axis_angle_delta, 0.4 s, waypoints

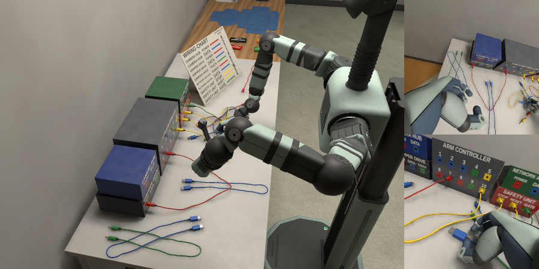R 505 -159 822, 7 51 -86, 99 -12 0, 11, tips 14 22 90, 14 57 92, 6 36 62, -8 34 55. L 478 316 1151, -11 -84 -53, -64 -35 69, 15, tips 14 -20 90, 14 -58 92, 5 -36 62, -8 -34 55. Base. Camera 330 1032 1867, 17 -74 -65, -98 -22 -1

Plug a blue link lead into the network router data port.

right position: 0.1 0.0 -1.9; rotation: -0.87 -0.06 0.48 0.4; gripper: 1.1; thumb: 0.0 0.0 0.0; index: 0.0 0.1 -0.1; middle: 0.0 0.0 0.0; ring: 0.0 0.0 0.0
left position: -0.1 -0.1 0.0; gripper: 1.5; thumb: 0.0 0.0 0.0; index: 0.0 0.0 0.0; middle: 0.0 0.0 0.0; ring: 0.0 0.1 0.0
